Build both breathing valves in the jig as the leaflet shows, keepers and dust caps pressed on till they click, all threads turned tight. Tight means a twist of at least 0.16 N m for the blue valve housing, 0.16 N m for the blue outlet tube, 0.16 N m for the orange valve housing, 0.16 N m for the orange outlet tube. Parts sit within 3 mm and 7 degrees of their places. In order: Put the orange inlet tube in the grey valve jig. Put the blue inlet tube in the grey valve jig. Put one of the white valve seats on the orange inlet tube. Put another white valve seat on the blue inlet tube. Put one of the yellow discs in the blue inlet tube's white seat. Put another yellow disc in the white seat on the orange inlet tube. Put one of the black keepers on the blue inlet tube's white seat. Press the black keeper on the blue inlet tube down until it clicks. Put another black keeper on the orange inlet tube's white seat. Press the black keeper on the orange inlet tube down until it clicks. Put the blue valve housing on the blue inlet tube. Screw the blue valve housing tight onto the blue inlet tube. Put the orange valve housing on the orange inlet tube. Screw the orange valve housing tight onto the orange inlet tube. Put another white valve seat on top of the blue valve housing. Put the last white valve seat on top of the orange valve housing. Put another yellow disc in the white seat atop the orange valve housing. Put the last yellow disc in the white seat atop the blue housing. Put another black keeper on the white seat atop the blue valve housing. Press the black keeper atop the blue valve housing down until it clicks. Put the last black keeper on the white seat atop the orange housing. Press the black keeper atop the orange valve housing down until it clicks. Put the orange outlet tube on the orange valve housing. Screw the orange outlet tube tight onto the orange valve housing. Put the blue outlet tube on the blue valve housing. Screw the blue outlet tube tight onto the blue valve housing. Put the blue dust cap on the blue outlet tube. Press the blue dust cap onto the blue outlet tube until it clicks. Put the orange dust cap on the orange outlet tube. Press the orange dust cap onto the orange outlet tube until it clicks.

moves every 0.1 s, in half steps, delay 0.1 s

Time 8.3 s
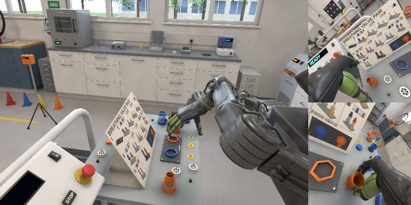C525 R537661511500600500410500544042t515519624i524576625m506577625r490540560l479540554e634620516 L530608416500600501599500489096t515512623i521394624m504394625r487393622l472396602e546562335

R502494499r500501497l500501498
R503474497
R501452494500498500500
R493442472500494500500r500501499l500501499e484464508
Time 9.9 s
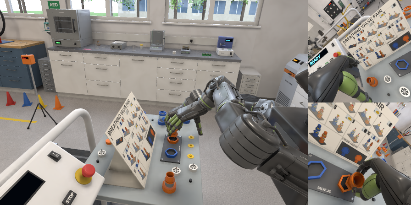C525 R530652488500600499404500528042t515519624i524576625m506577625r490542556l478542551e619626514 L530608416500600501599500489096t515512623i521394624m504394625r487393622l472396602e546562335

R501508486497494503500
R502508493
R503510497
R502514499
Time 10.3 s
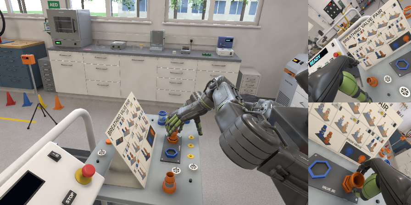C525 R530655486499600497403499525042t515519624i524576625m506577625r490542556l478542551e620627514 L530608416500600501599500489096t515512623i521394624m504394625r487393622l472396602e546562335

R500516497
R500518497
R502516499
R502510499
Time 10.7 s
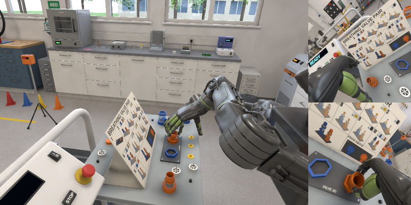C525 R530659486499600497403500525042t515519624i524576625m506577625r490542556l478542551e621628513 L530608416500600501599500489096t515512623i521394624m504394625r487393622l472396602e546562335

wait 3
Rt500508499i500496500m500496500
Rt499500500i500499500m500499500
Rt500498500i500502500m500502500
Rt500497500i500504500m500504500
hold
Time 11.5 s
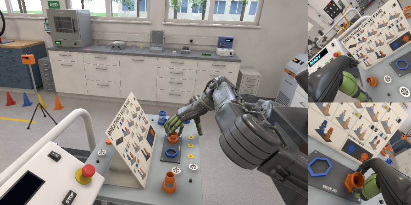C525 R529660486499600497403500525046t515517624i524578626m506578625r490542556l478542551e621628513 L530608416500600501599500489096t515512623i521394624m504394625r487393622l472396602e546562335

Ri500502500m500501500
Rt500498500m500499500r500498503l500499501
Rr500498506l501497503
R503488497t500492500i500506500m500506500r500500505l501497505
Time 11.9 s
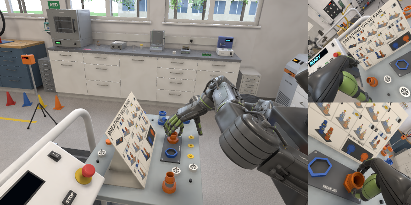C525 R529660486499600497403500525050t515514624i524580626m506580625r490540559l478541553e621628513 L530608416500600501599500489096t515512623i521394624m504394625r487393622l472396602e546562335

R503474497r500500503l501499505
R500470497r500500502l500500504
Rr500500502
Rr500500502l500500502
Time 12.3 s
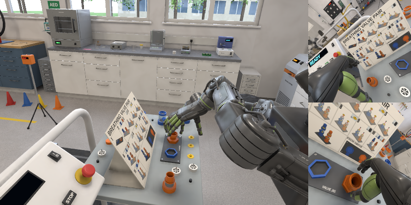C525 R529656486499600497403499525063t515507624i524586626m506586625r490541563l478539558e620627514 L530608416500600501599500489096t515512623i521394624m504394625r487393622l472396602e546562335

Rr500500502
Rr500500502
R503492497 L503494497
R503482497r500500501e499490498 L503482497e500486503
R502466499e499474498 L502468499e500468503
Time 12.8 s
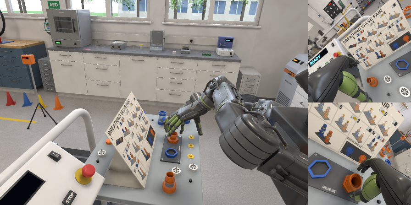C525 R530655486499600497403500525063t515507624i524586626m506586625r490541565l478539559e620626514 L530608416500600501599500489096t515512623i521394624m504394625r487393622l472396602e546561335

R502454499e499460498 L502454499e500458503
R502444499e497454500 L502446496e501454502
R500446497e497454500 L502448496e501454502
R500452497e498454501 L503452497e500456503
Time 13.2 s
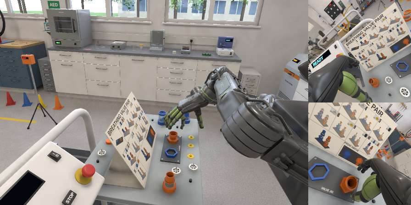C525 R529645487499600497403500525063t515507624i524586626m506586625r490541566l478539559e620617514 L530597416500600501599500489096t515512623i521394624m504394625r487393622l472396602e547551335

R502456499e500456500 L503456497e500458503
R502456499e500458500 L502458499e500458503
R503458497e500458500 L502458499e500460503
R503458497e500460500 L503460497e500462503
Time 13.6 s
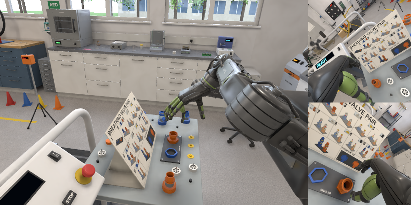C525 R529635487499600497403500525063t515507624i524586626m506586625r490541566l478539559e620607514 L530588416500600501599500489096t515512623i521394624m504394625r487393622l472396602e547542335

R503464497e502464499 L503466497e498464501
R502478496e502472499 L502478496e497472503
hold
L503500497
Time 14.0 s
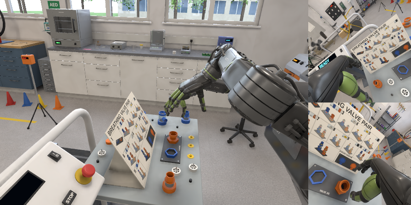C525 R529629486499600497403500525063t515507624i524586626m506586625r490541566l478539559e620601513 L530582416500600501599500489096t515512623i521394624m504394625r487393622l472396602e546536335

hold
hold
hold
R502496499 B500499500
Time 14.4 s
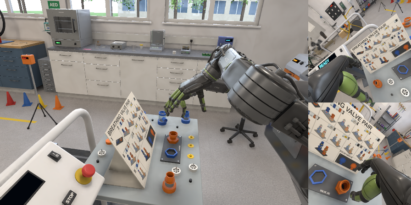C525 R530630486499600497403500525063t515507624i524586626m506586625r490541566l478539559e620601514 L531583416500600501599500489096t515512623i521394624m504394625r487393622l472396602e546536335

B500497500
B499493500
B499490500
B498486500
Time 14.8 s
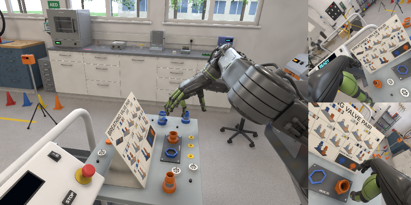C525 R530630488499600497403500525063t515507624i524586626m506586625r490541566l478539559e621601516 L531583417500600501599500489096t515512623i521394624m504394625r487393622l472396602e547536338

B498482500
B498479500
B498476500
B497473500
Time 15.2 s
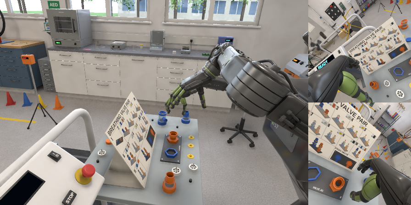C525 R532630497499600497403500525063t515507624i524586626m506586625r490541566l478539559e623601525 L533583426500600501599500489096t515512623i521394624m504394625r487393622l472396602e549536347

B497469500
B496466499
B496463499
B496461500
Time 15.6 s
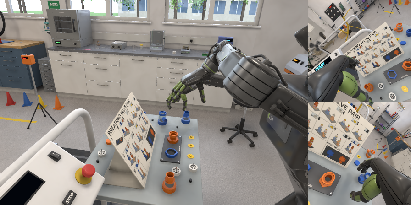C525 R535630510499600497403500525063t515507624i524586626m506586625r490541566l478539559e627601539 L536583439500600501599500489096t515512623i521394624m504394625r487393622l472396602e552536361

B496458500
B495455500
B495453500
B495451500
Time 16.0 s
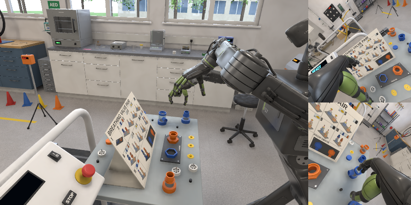C525 R539630529499600497403500525063t515507624i524586626m506586625r490541566l478539559e631601558 L540583458500600501599500489096t515512623i521394624m504394625r487393622l472396602e556536380

B495449499
B494447499
B494444500
B494443500
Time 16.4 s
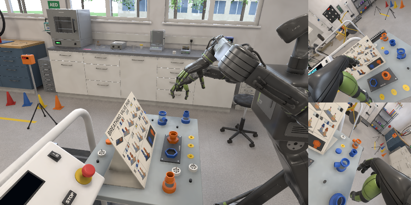C525 R544630551499600497403500526063t515507624i524586626m506586625r490541566l478539559e636601581 L545583481500600501599500488096t515512623i521394624m504394625r487393622l472396602e561536403

B494442500
B494441500
B494440500
B494440499
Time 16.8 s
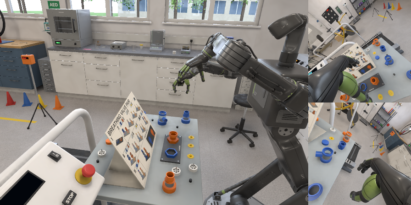C525 R550630577499600497403500526063t515507624i524586626m506586625r490541566l478539559e641601607 L550583506500600501599500488096t515512623i521394624m504394625r487393622l472396602e567536429

B493439499
B493438500
B494439500
B494438500
